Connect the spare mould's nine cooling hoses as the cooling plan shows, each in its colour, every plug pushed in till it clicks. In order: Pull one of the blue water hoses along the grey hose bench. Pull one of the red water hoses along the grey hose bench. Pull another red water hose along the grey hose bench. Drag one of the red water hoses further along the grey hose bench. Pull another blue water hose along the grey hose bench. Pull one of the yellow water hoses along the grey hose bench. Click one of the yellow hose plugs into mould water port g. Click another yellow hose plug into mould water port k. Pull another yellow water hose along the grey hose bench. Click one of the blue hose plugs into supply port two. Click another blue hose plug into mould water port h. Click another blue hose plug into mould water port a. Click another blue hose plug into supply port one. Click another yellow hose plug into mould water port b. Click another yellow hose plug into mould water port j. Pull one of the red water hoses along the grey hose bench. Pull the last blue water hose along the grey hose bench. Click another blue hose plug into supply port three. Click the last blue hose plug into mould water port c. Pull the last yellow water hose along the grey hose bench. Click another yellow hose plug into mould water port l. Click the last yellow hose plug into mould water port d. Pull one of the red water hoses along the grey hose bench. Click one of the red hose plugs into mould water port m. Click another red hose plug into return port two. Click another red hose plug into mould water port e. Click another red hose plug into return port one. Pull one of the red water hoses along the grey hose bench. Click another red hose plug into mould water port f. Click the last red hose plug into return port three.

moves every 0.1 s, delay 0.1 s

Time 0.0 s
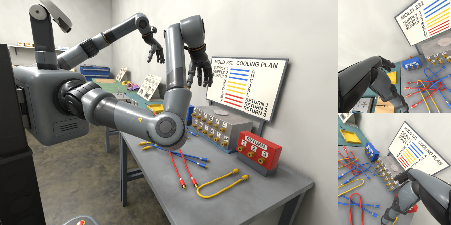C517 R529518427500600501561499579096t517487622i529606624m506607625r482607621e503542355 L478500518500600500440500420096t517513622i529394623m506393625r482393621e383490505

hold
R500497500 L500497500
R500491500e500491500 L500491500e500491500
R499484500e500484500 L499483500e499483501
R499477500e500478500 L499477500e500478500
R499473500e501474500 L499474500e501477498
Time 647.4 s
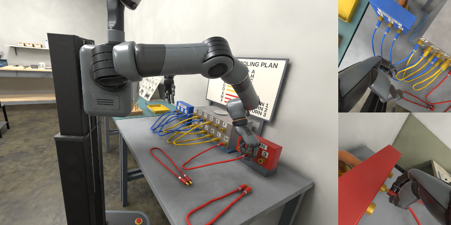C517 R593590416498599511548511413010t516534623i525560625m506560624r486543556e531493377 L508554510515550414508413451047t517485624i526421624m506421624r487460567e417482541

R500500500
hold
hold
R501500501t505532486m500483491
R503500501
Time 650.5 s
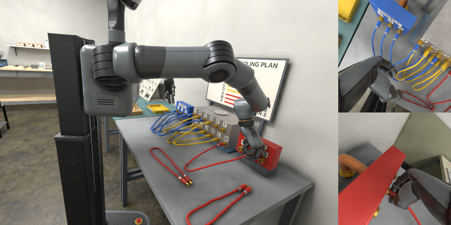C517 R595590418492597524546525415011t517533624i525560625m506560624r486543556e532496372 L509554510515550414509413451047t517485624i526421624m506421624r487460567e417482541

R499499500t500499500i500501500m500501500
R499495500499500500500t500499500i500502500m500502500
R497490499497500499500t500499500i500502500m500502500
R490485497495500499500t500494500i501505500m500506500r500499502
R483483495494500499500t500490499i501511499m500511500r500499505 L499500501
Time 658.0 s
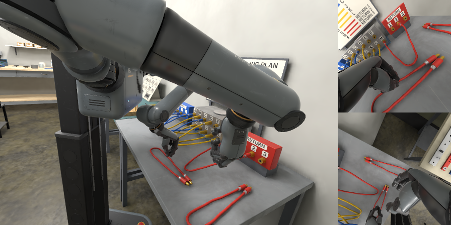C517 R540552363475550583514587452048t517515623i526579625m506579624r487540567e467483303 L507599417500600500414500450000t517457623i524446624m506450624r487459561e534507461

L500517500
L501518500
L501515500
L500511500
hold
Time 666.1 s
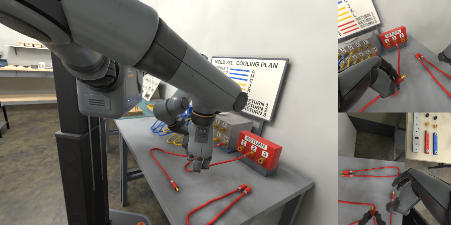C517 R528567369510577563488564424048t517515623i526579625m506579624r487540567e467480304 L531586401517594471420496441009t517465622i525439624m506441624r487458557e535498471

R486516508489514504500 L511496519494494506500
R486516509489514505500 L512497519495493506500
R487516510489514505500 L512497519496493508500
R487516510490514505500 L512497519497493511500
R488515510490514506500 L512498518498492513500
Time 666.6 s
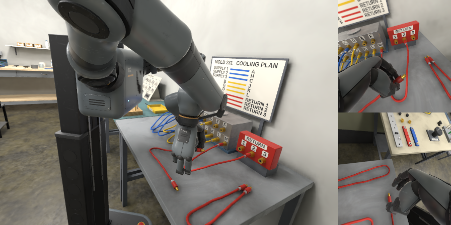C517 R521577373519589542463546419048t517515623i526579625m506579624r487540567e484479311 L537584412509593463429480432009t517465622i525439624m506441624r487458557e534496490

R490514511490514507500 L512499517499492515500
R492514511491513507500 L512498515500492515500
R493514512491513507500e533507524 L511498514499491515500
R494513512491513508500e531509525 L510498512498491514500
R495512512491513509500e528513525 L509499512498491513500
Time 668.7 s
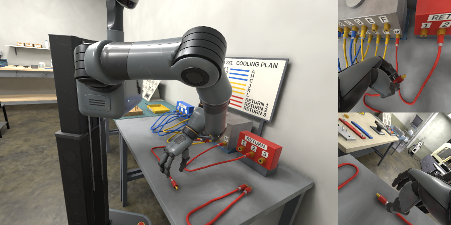C517 R512594385496600498414495449047t517515623i526579625m506579624r487540567e514495338 L547581427484582445476443421009t516465622i525439624m506441624r487458557e526500514

R502513500500510500500t500504500i500495500m500495500
R503518500500513500500t501509499i500496499m500496499r500500499
R502519500500511500500t500501500i500498500m500499500r500501500
R501519500500506500500t500503500i500495500m500496500
R500517500500503500500t500502501r500500501
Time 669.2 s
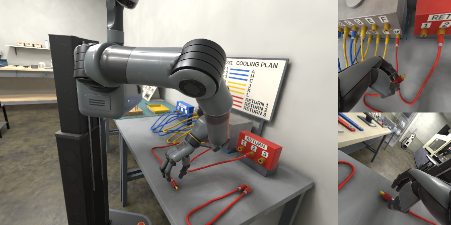C517 R513603385495600498406495466033t517523623i526572624m506573624r487540566e514503337 L547581427484582445476443421009t516465622i525439624m506441624r487458557e526500514

R500513500t500503500m500496500
R500507500t501509498i500495499m500496499r500500499
Rt502521494i499489497m500491497r500500497
Rt502525492i499487496m500489496
Rt501515495i499492498m500493498r500500497
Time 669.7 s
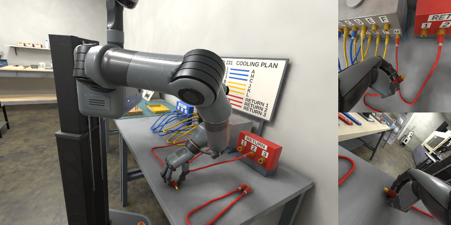C517 R513607385495600498406495467012t518535621i525563623m506564622r487540565e515505337 L547581427484582445476443421009t516465622i525439624m506441624r487458557e526500514

Rt499489503i500505502m500505503r500500502
R499502500t499487503i501506502m500506503
R499505500t499486503i501507501m500506502
R500506499t499486503i500503500m500502500
R501506499t498485503i500499500m500499500
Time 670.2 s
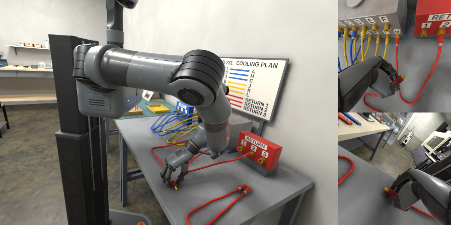C517 R513607385495600498406495467020t518532622i526569625m506569625r487540566e515505337 L546580427484582445476443421009t516465622i525439624m506441624r487458557e526500514

Rt498484503i500498500
Rt498484503m500499500
R502507500t498487503i500498500m500498500
Rt499498502i499494500m500494500
Rt499500501
Rt499501501i499494500m500494500
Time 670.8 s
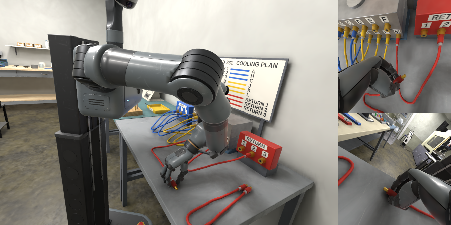C517 R513607385496600498406496468013t518534623i525564625m506564625r487540566e515505337 L546581428484582445476443421009t516465622i525439624m506441624r487458557e526500514

Rt499498500i500497499m500498499 L501500500
Rt500510497i499491497m500492496r500500499
Rt502522491i499485494m500486493r500500497
Rt503529487i499482493m500484492 L501500499
Rr500500497
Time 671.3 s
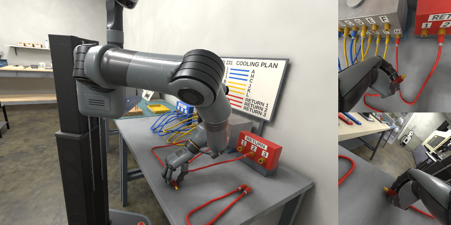C517 R514607385496600498406496467010t518536622i525562625m506561624r487540564e515505338 L546581428484582445476443421009t516465622i525439624m506441624r487458557e526500514

Ri499482493r500500497
hold
Rr500500497
hold
R499500499499500501500r500501497
R498492499497500500500
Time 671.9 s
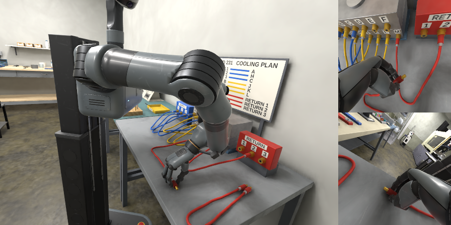C517 R514607385496600498406496467009t518536622i525562625m506561624r487541560e515505338 L546581428484582445476443421009t516465622i525439624m506441624r487458557e526500514

R499481500494500498500
R500472502490500497500r500501498e504477510
R499474503491500498500e504479511
R500482502493500499500
R500491500
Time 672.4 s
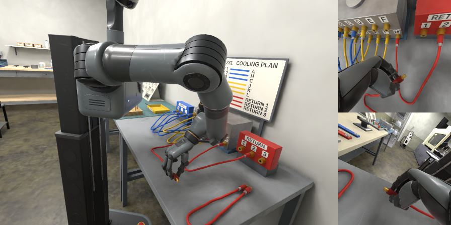C517 R513596385500599485405495468009t518536622i525562625m506561624r487542557e516496342 L547580428484582445476443422009t516465622i525439624m506441624r487458557e526500514

R500497499499500500500
hold
hold
hold
hold
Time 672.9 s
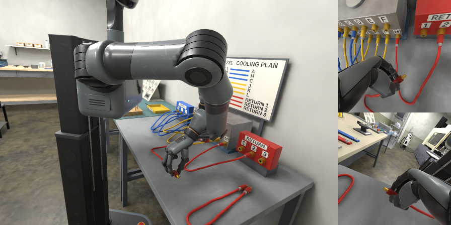C517 R513595385500599483405495468009t518536622i525562625m506561624r486542556e516495342 L547581427484582445476443421009t516465622i525439624m506441624r487458557e526500514

R501494501497500499500 L500497500499500499500
R501486500494499498500 L500493501498500497500
R502475499490498497500 L501487505497499493500
R503466496487497495500 L502483508495497489500
R505467491488494494500 L505483512494495486500
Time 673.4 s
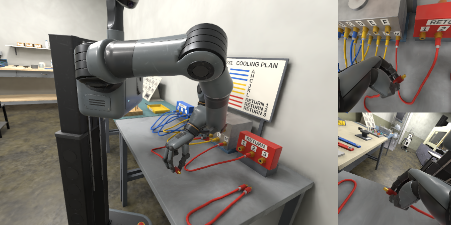C517 R514587384505596472406495467009t518536622i525562625m506561624r486542556e516488346 L547577429491581442472442423009t516465622i525439624m506441624r487458557e522497519

R507473485490491494500 L507486515493493485500
R511479482492488494500 L509490516493490486500
R513484482495485493500 L509493516494488488500
R514489484497483494500 L509495515495488490500
R516492487498483494500 L507496513496488491500
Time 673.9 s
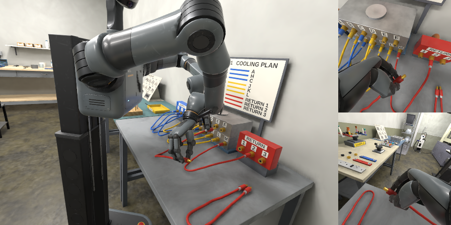C517 R521574376526589463415502447009t518536622i525562625m506561624r486542556e513476347 L553570437522573435470442424009t516465622i525439624m506441624r487458557e513493529

R517494490499483494500 L505497512496487492500
R517495493500483495500 L504499510497487494500
R518496496501482496500 L503500509498487495500
R519498497502482497500 L502500507498487495500
R519499499502482497500t504528486m500486493r500501500e494489500 L501500506498488495500
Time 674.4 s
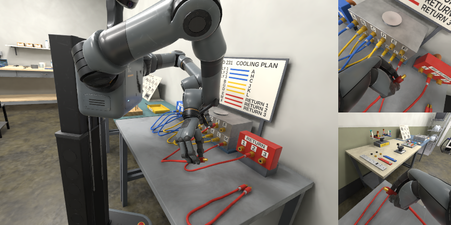C517 R532571373545586476438510422009t518536622i525562625m506561624r486542556e509471345 L556569443547564440481441422009t516465622i525439624m506441624r487458557e512494530

R519499502502482497500e495491501 L500501506499488495500e506501494
R520499505501482497500 L498501506499487496500e508501491
R521500506501482497500 L498501504499487496500
R521501508501481498500 L498502504499488496500
R522502510501481498500 L497502504499488497500
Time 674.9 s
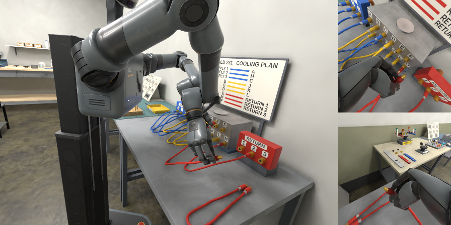C517 R543571376554584496469515406009t518536622i525562625m506561624r486543556e508467345 L556569446566558452495440420009t516465622i525439624m506441624r487458557e516496526

R522502513501482498500 L496502503499488497500
R522502515501482498500 L495502503499488498500
R523503517501481497500 L494502503499488498500
R523504519500481498500 L494502502499488498500
R523504523500482500500 L494503502498488499500
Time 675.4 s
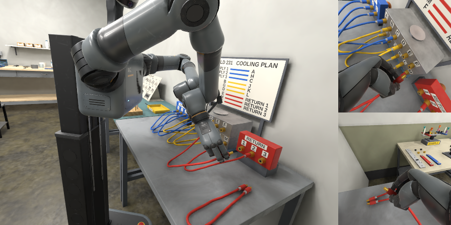C517 R556572385555582517505517402009t518536622i525562625m506561624r486543556e509468348 L554570449578554467510438422009t516465622i525439624m506441624r487458557e521500521

R524505526500482502500 L494504503498488499500
R523507528498482504500 L494504503498489499500
R522507530497483506500 L494503503498490500500
R520507531496486510500 L494504503497492501500
R517508529494489513500 L496504503497493502500
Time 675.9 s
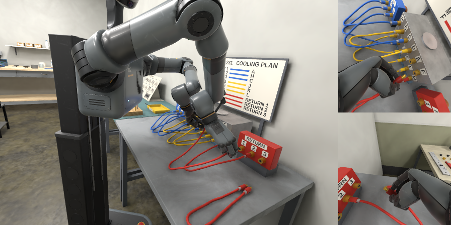C517 R567576402540587529535515408009t518536622i525562625m506561624r486543556e514473355 L550572450584552482525435428009t516465622i525439624m506441624r487458557e523504518

R515509527493491514500 L498504503497495502500
R512509525493493515500 L499504503497496502500
R510510523493495516500 L499505502497497503500
R510512521492497516500 L500505502497499503500
R509514520492498515500 L502506503
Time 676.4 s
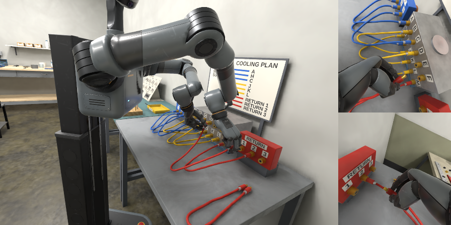C517 R573582416510598518543512411009t518536622i525562625m506561624r486543556e520485368 L549575452583554486534432435009t516465622i525439624m506441624r487458557e522505520

R508515518493498513500 L503507503499499501500
R507514513495499510500 L502507502
R506511507497500506500 L502505501
R503506502499500503500 L501503500
hold
